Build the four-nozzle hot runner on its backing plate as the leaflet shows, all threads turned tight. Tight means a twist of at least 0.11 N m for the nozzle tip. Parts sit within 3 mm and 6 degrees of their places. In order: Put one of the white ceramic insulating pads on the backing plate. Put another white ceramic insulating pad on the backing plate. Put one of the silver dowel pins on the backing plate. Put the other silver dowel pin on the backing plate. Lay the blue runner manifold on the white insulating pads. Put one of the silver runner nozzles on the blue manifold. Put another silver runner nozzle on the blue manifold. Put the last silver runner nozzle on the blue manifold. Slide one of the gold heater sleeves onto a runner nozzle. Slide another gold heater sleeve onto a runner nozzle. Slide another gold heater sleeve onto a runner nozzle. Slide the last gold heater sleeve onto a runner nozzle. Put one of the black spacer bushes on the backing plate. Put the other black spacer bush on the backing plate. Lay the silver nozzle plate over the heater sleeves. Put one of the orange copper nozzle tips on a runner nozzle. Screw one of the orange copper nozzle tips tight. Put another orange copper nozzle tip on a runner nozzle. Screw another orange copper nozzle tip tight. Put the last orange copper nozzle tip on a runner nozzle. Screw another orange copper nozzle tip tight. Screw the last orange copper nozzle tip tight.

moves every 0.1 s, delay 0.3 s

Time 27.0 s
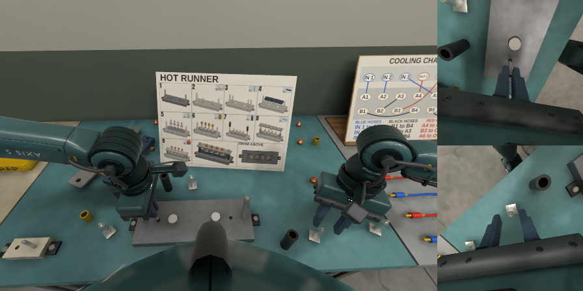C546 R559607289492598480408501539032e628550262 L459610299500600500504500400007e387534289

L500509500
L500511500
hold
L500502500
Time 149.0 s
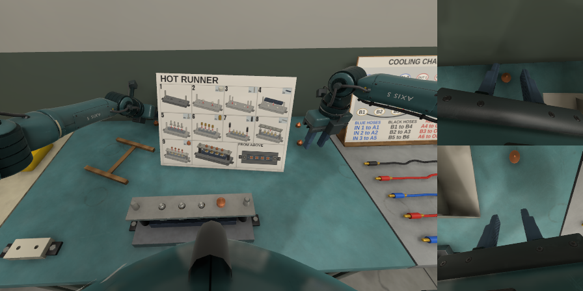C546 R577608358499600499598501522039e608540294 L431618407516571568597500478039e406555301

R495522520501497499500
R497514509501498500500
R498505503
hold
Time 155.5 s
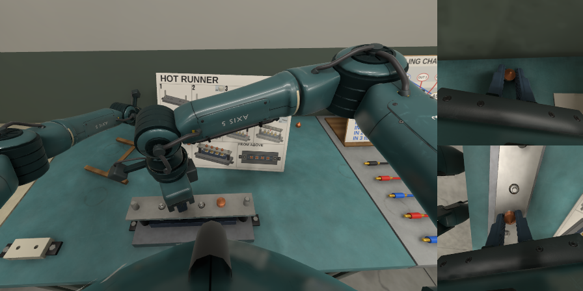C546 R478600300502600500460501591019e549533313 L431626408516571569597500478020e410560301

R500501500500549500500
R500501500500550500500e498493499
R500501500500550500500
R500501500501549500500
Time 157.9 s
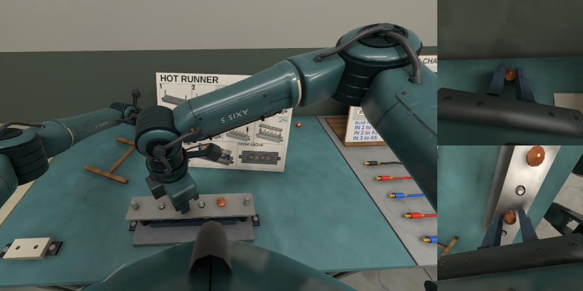C546 R478600300502600500557499418029e548527313 L431626408516571569597500478020e410560301

R499500500500448500500
R500500500500448500500
R500500500500448500500
R500500500500448500500
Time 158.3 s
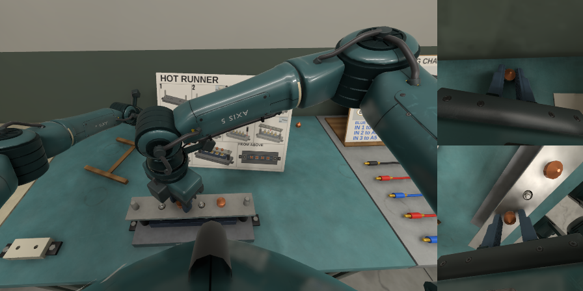C546 R478600300502600500590499457029e549529313 L431626408516571569597500478020e410560301

R500500500500448499500
R500500500500448499500
R500500500499448500500
R500500500499448500500
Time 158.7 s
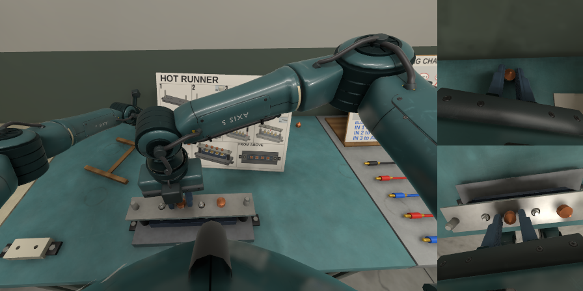C546 R478600300502600500594498533029e549530313 L431626408516571569597500478020e410560301

R500499501500447500500
R500499500500448500500
R500500500500448500500
R500500500500448500500
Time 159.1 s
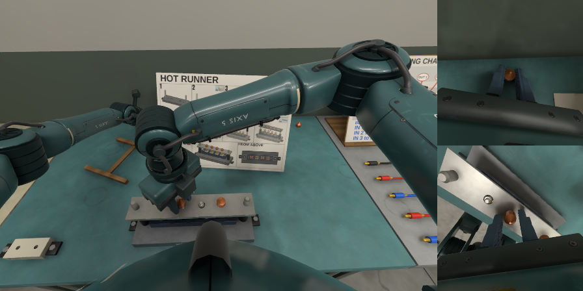C546 R478600300502600500543499590029e549532313 L431626408516571569597500478020e410560301

R500500500500448499500
R500500500500448499500
R500500500499448500500
R500500500499448500500
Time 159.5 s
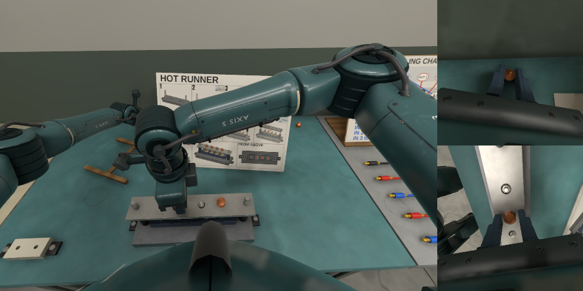C546 R478600300502600500467500594029e549533313 L431626408516571569597500478020e410560301

R500500500500447500500
R500500500500447500500
R500500500500448499500
R500500500500448499500
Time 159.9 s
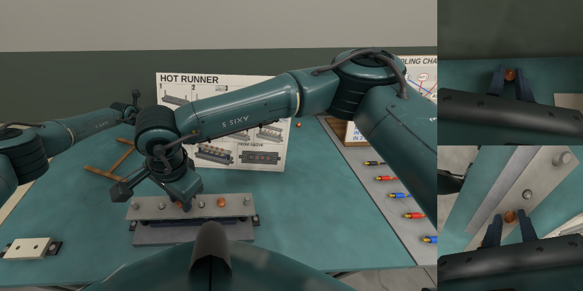C546 R478600300502600500410502543029e550534314 L431626408516571569597500478020e410560301

R500500500499448500500
R500500500499448500500
R500500500500447500500
R500500500500447500500
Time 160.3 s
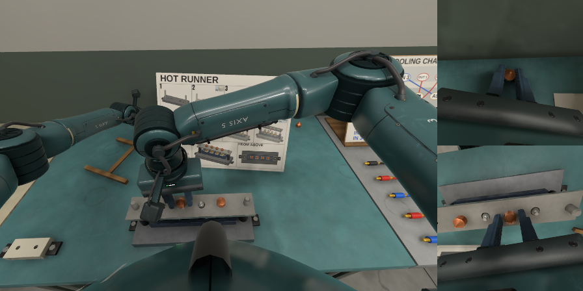C546 R478600300502600501406502467029e550535314 L431626408516571569597500478020e410560301

R500500500500448499500
R500500500500460500500
R500500500500480500500
hold
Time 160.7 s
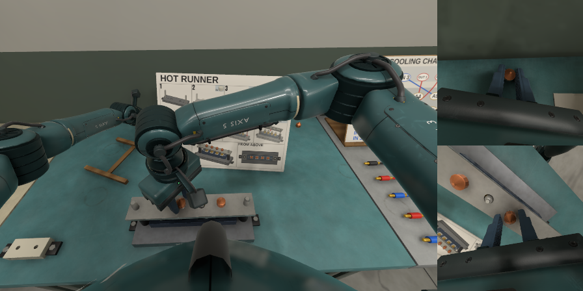C546 R478600300502600500457501410029e550536314 L431626408516571569597500478020e410560301

hold
R499500500500501500470
hold
hold
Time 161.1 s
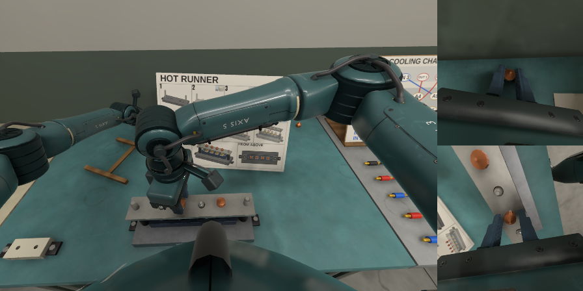C546 R478600300502600500483501401029e550536314 L431626408516571569597500478020e410560301

hold
hold
hold
R500500500500511500500
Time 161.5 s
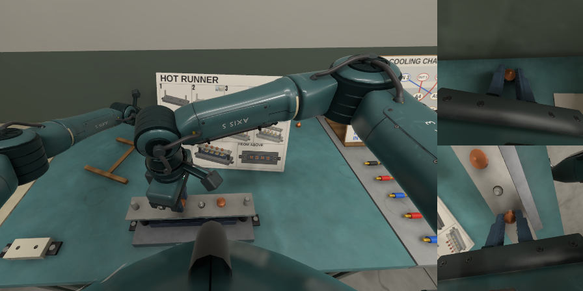C546 R478600300502600500482501402020e550536314 L431626408516571569597500478020e410560301

R500500500500532500500
R500500500500547500500e501495500
R501500500500552500500
R501500500501553500500
R501500500501552500500
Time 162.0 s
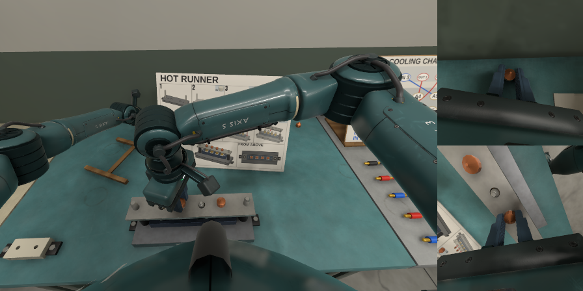C546 R478600300502600500453501412020e550535314 L431626408516571569597500478020e410560301

R500500501500552500500
R500500501500553500500
R500500500500553500500
R501500500501552500500
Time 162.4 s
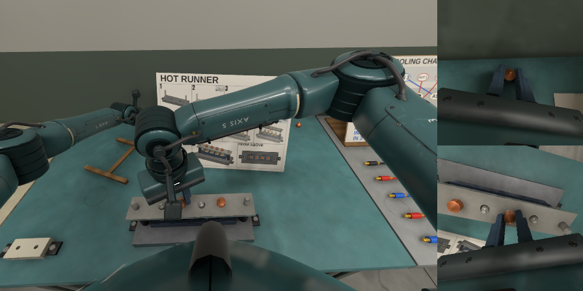C546 R478600300502600501404502471020e550535314 L431626408516571569597500478020e410560301

R501500500500552500500
R500500500500553500500e500496500
R500500500500553500500
R500500500501552500500
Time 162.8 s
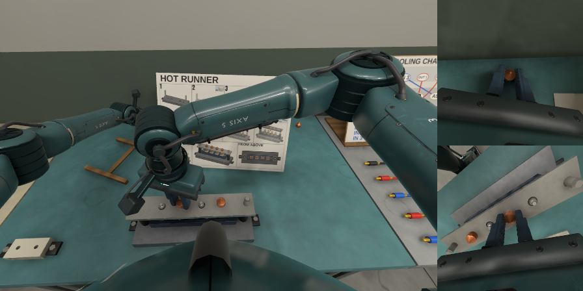C546 R478600300502600501412501547020e550534314 L431626408516571569597500478020e410560301

R500500500500552500500
R500500500500552500500e498494499
R500500500501552500500
R500500500501553500500
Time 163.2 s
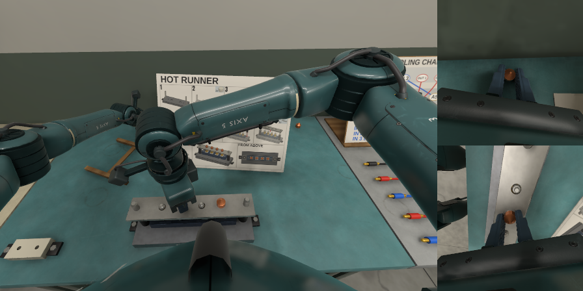C546 R478601300502600500471500596020e549534314 L431627408516571569597500478020e410561301

R500500501501552500500
R500500501500553500500
R500500501501553500500
R500500501501552500500
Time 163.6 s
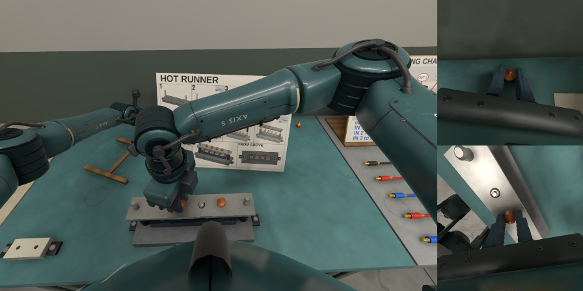C546 R478600300502600500548499588020e549531313 L431626408516571569597500478020e410560301

R500500500501552500500
R501500500500553500500
R500500500500552500500e499493499
R500500500500552500500
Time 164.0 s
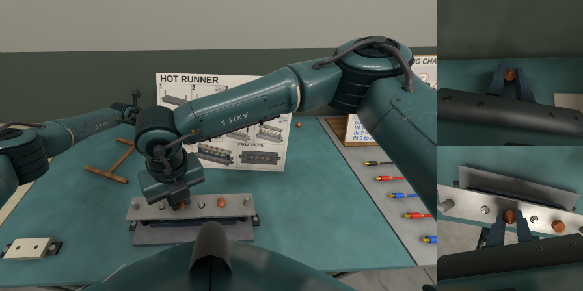C546 R478600300502600500596498528020e549530313 L431626408516571569597500478020e410560301

R500500500500552500500
R500500500501553500500
R500500500501541500500
R500500500500520500500
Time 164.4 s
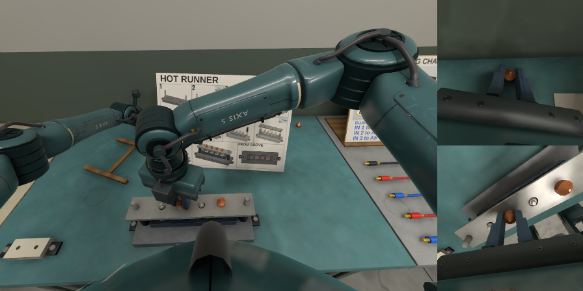C546 R478600300501600500588499452020e549528313 L431626408516571569597500478020e410560301

hold
hold
R500500500500500500510
R500500500500500500509
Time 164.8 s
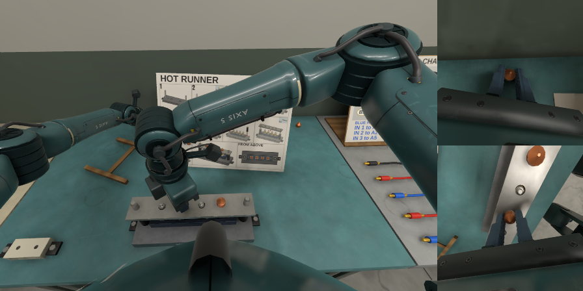C546 R478600300502600500556499417020e548527313 L431626408516571569597500478020e410560301

hold
hold
R500500500500496500500
R500500500500478500500
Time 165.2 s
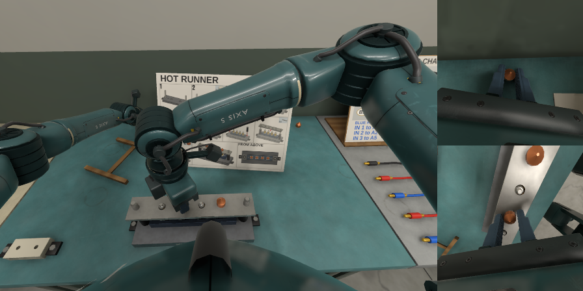C546 R478600300502600500556499417029e548527313 L431626408516571569597500478020e410560301

R500500500500459500500
R500500500500450500500
R500500500500448500500
R500500500500447500500
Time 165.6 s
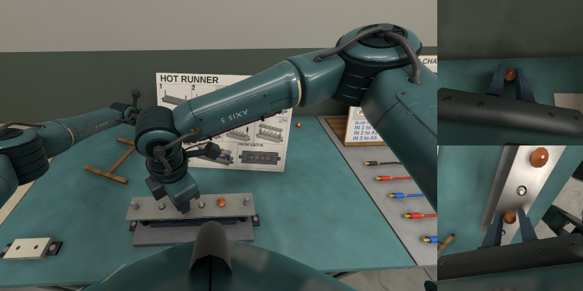C546 R478600300502600500567499426029e548527313 L431626408516571569597500478020e410560301

R500500500500448499500
R500500501500448499500
R500500501499448500500
R500500500499447500500
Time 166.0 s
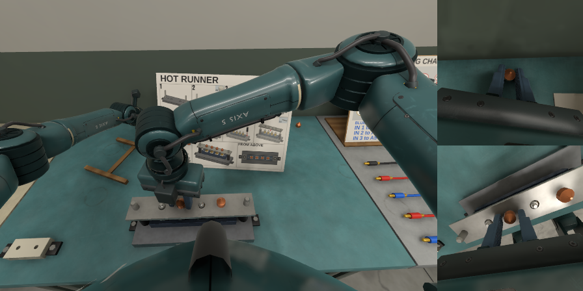C546 R478600300501600500600499504029e549530313 L431626408516571569597500478020e410560301

R500500500500448500500
R500500500500448500500
R500500500500448500500
R500500500500448500500
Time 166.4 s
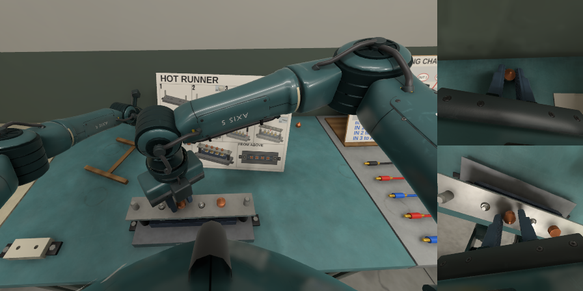C546 R478600300502600500575499566029e549531313 L431626408516571569597500478020e410560301

R500500500500448500500
R500500500499448499500
R500500500499448499500
R500500500500447500500
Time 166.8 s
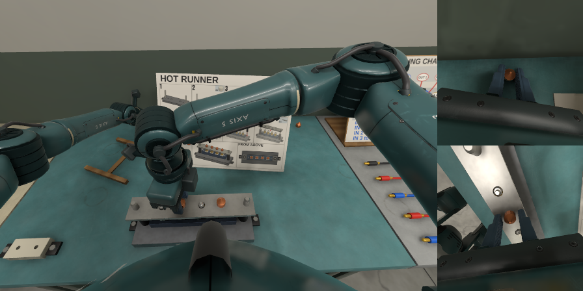C546 R478600300502600500497500600029e549533313 L431626408516571569597500478020e410560301

R500500500500447500500
R500500500500448500500
R500500500499448500500
R500500500499448500500
